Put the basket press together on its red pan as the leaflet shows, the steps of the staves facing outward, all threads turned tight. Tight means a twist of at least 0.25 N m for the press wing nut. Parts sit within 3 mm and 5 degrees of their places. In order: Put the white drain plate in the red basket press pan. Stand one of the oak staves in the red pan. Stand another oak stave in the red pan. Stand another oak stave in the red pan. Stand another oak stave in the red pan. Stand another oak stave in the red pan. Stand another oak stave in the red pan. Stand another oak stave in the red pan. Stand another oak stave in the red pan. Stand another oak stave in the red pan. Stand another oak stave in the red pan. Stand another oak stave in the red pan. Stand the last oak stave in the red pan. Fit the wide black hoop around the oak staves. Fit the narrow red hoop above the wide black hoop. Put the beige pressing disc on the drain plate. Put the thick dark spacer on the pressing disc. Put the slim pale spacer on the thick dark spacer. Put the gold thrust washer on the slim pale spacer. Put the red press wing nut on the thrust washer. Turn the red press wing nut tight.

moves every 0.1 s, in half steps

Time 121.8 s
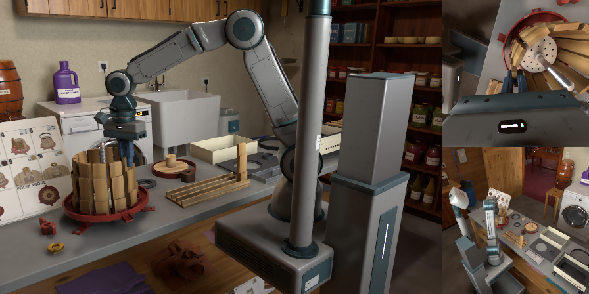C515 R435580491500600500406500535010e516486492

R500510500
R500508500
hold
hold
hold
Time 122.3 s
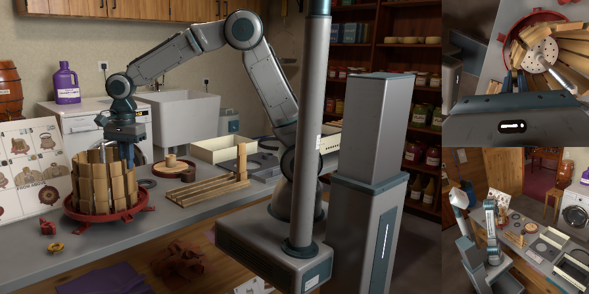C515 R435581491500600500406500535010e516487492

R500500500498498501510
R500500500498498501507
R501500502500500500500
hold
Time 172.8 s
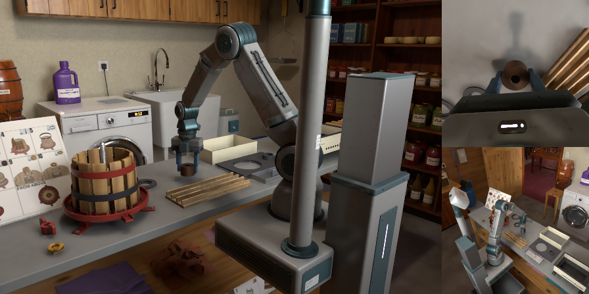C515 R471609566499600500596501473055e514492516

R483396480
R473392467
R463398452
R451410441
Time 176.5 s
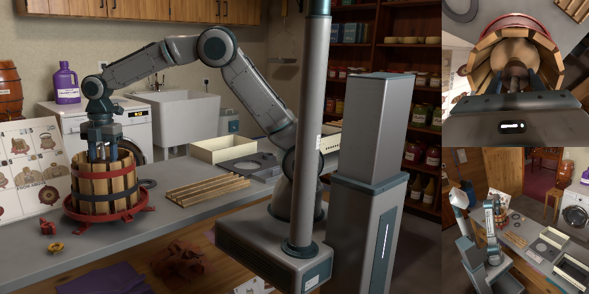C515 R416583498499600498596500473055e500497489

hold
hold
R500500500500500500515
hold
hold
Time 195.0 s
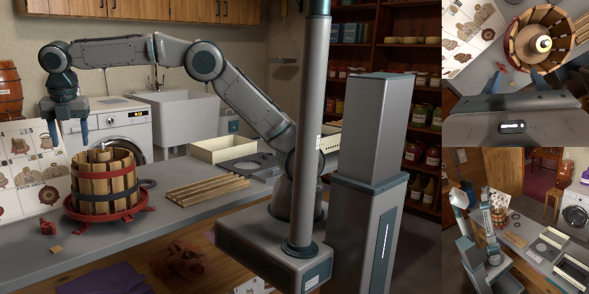C515 R402562481497599515598500519065e491505479

R433556430520442507500
R447580454512464505500
R464602475
R473612490
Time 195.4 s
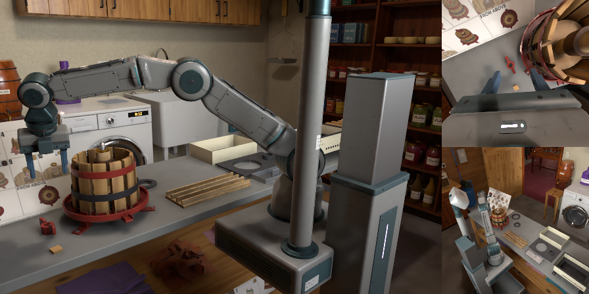C515 R389582469489597523589500545065e483515472

R479612496
R482606497
R485594497
R487572498
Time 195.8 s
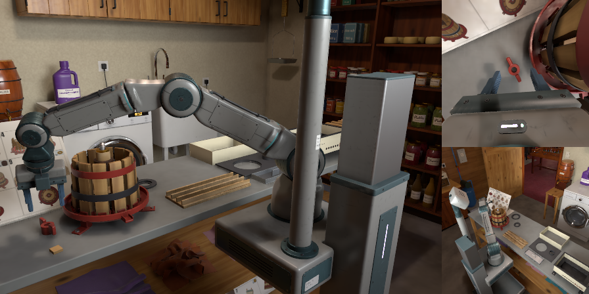C515 R385604469489597523589500545065e477525470

R493548500
R497524499
R500510500
R500502500
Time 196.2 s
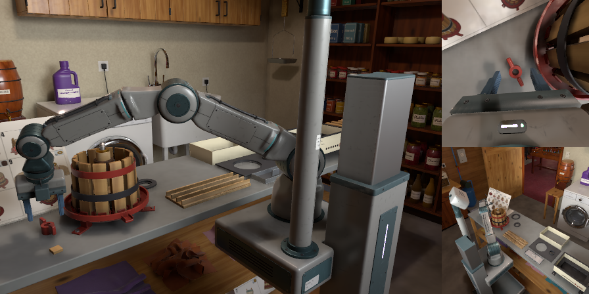C515 R385609469488597523589500545065e475529470

hold
hold
R500506500
R500516500
R500530500
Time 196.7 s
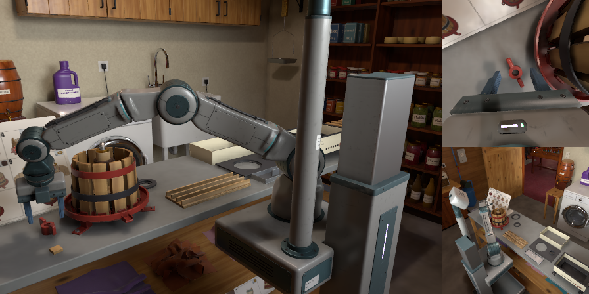C515 R384611469488597523589500545065e475529470

R500538500498500501500
R500538500
R501530502
R500518500
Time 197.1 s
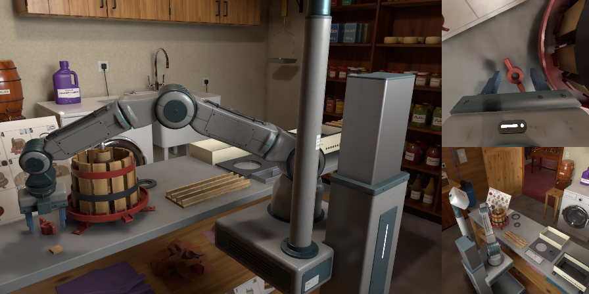C515 R384619469488597522589501545065e473532470

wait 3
R500500500500500500460
R500500500500500500460
R501500502500500500460
hold
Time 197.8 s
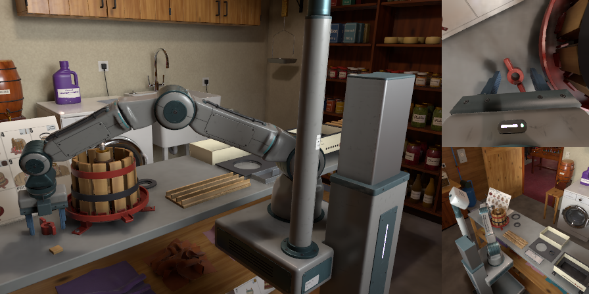C515 R384619469488597522589501545065e473533470

hold
hold
R500498500500500500460
R500498500500500500490
R500492500500500500490
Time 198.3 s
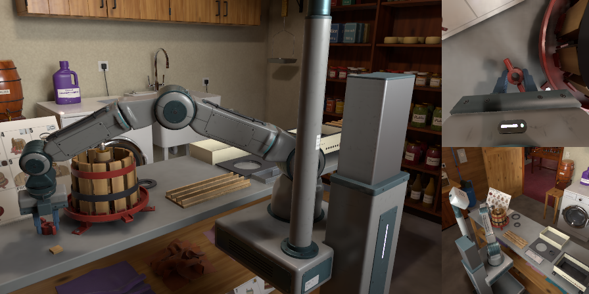C515 R384619469488597522589501545031e473533470

R503480501500500500490
R505458501
R510432501
R513406502
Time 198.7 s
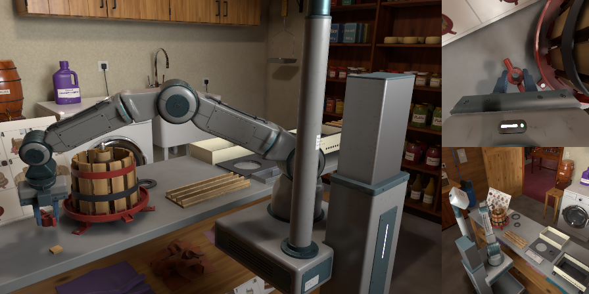C515 R385611469488597522589501545031e476528470

R515388503
R515380503
R515378503
R523380503500496500500
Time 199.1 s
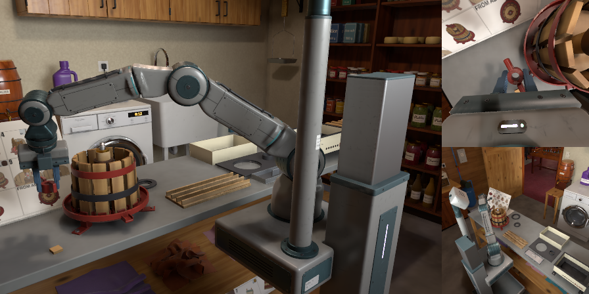C515 R388589469488597522589501545031e482517472

R534386506500488500500
R547404509502470499500
R561432513502442499500
R567454516500422500500
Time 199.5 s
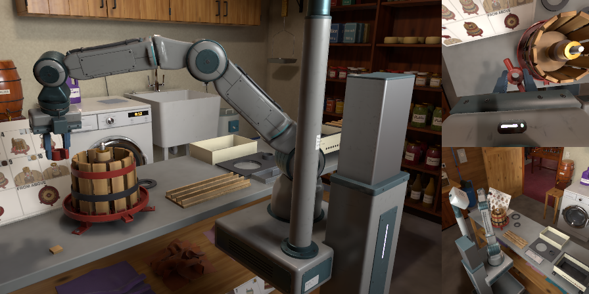C515 R398565471483597519575501566031e495502476

R571468521500418500500
R562476531499418498500
R550478542501416497500
R536476558502416499500
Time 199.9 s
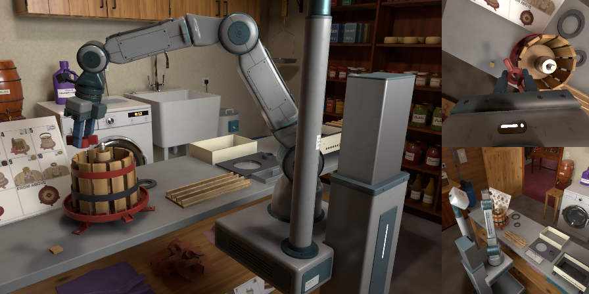C515 R412559478474597505521501598031e513488487

R524476572500418500500
R514478575499420498500
R508484569500424500500
R505498553500442500500
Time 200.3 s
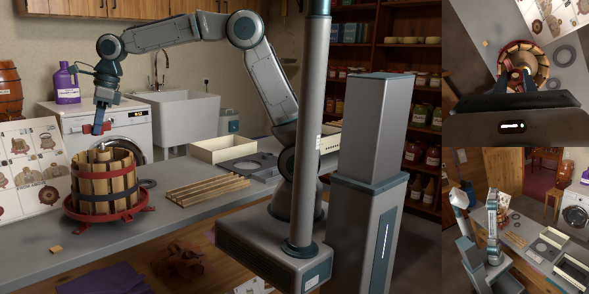C515 R415555493476596489462501593031e517487498

R504518535500470500500
R501526518
R501516506
hold
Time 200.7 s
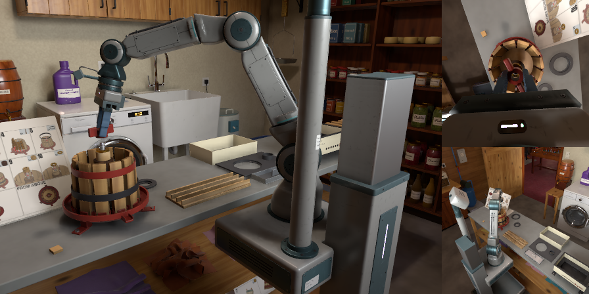C515 R416559498477596486450501587031e516488502

hold
hold
R500504500
R501512502
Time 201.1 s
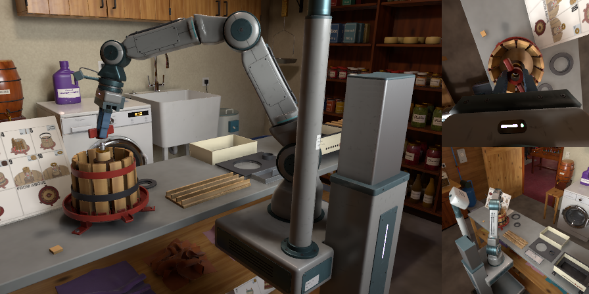C515 R416560498477596486450501587031e516488502

R501516502
R501516502
R500512500
R500508500
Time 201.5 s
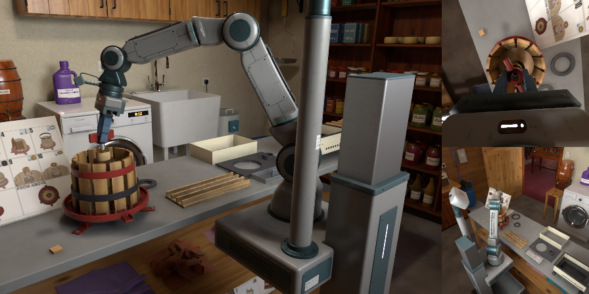C515 R416563498477596486450501587031e515488502

R500506500
R500504500
hold
R501502502500502500500
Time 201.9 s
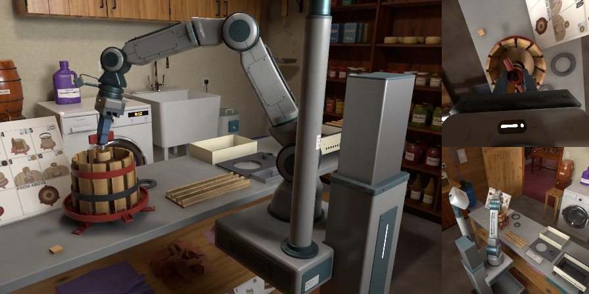C515 R416564498477596486450501587031e515488502

R501502502500518500500
R501502502500538500500
R501502502500556500500
R501502502500568500500
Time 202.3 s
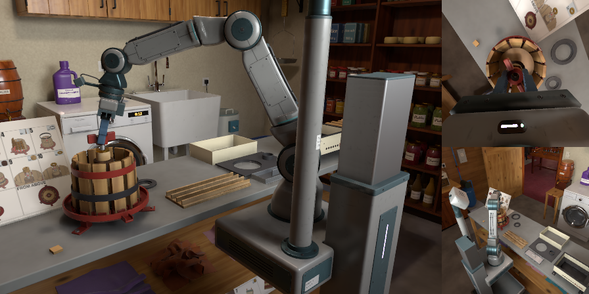C515 R415564498474596494481501598031e516487499

R501502502500574500500
R502502503500574500500
R504502502500574500500
R504502502500574500500
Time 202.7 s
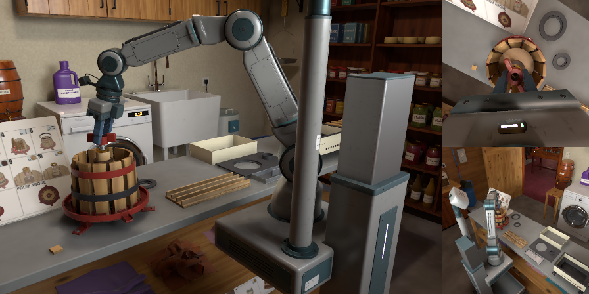C515 R416564498475597508536501593031e516487493

R503502501500574500500
R503502501500574500500
R503502501500574500500
R503502501500574500500
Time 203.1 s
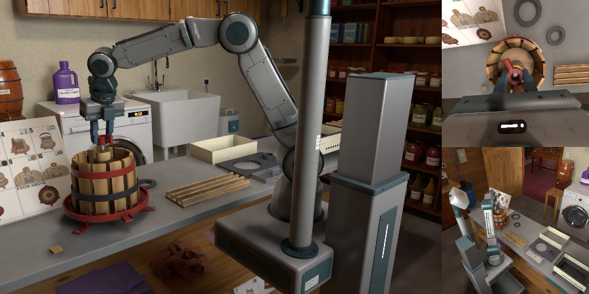C515 R416564499483597519575501566031e512489488

R504502500498574501500
R504502500498576501500
R504502500500576500500e468522473
R504502500500574500500
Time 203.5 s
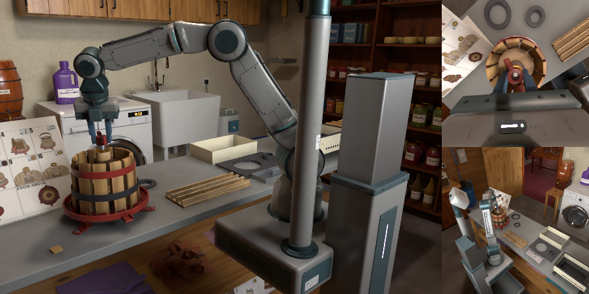C515 R416564499498597525600500508031e506493483

R503502498501574502500
R503502498501574502500
R503502498501574502500
R503502498501574502500
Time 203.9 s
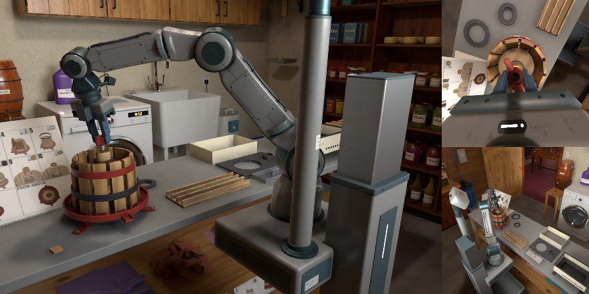C515 R417565499510597523592500460031e498498480

R502500499501574502500
R501498497501572502500
R501496497501562502500
R501494497501548502500
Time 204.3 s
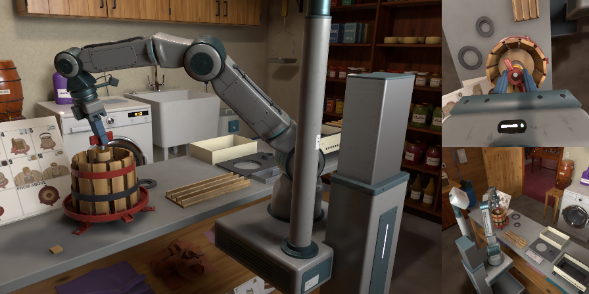C515 R417565499521597514556500417031e492504480

R501492497501526502500
hold
hold
R502498499500500500500
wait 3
R500498500
hold
hold
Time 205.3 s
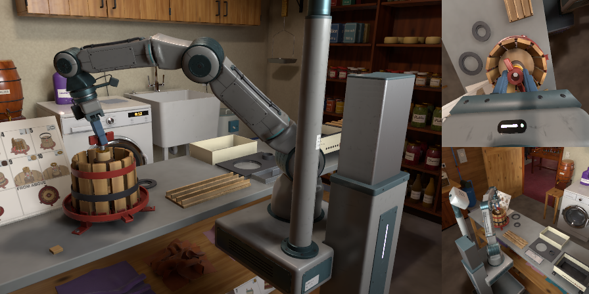C515 R417565499523597512550500413031e491505480

hold
R502498499500500500540
R502500499500500500540
R500500500500500500540
R500500500500500500511
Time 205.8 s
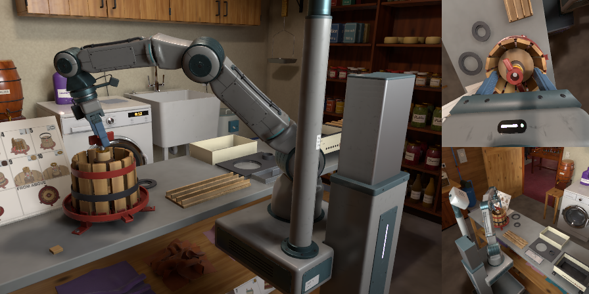C515 R417565499523597512550500413079e491505480

hold
R513498499498494504500
R534496499494486510500
R560494495490476515500
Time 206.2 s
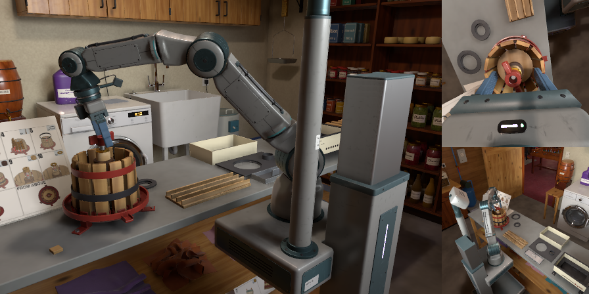C515 R420564498519598512554500416081e497500480

R575496488488466514500
R564500474489462513500
R542500454488462512500
R510500443487462510500
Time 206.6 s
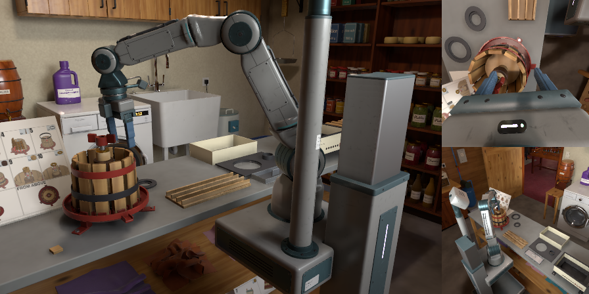C515 R433564493505600506574500433081e516487482

R478500443487460510500
R453502463490460506500
R440502489494460501500
R444502526497460499500
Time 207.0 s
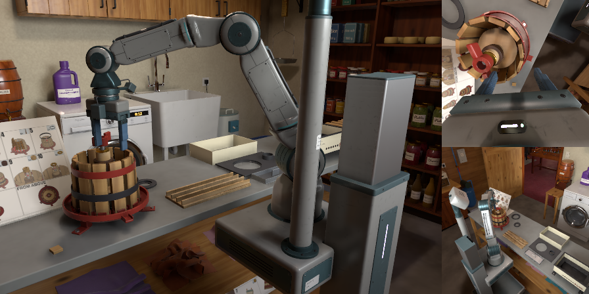C515 R425564485500600500591500459080e511489482

R456502559500460500500
R481500581501462502500
R506500592500462500500
R534500582500462500500
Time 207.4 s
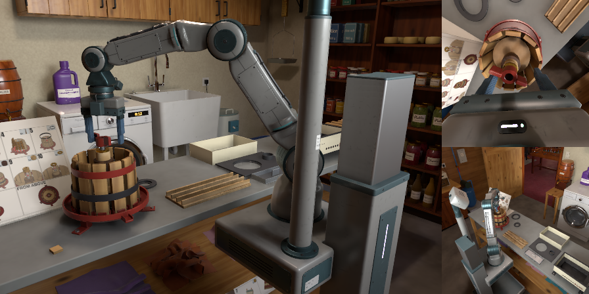C515 R420565500500600500599500488081e506492488

R555500562500462500500
R565500527500460500500
R560500492500460500500
R544502460500462500500
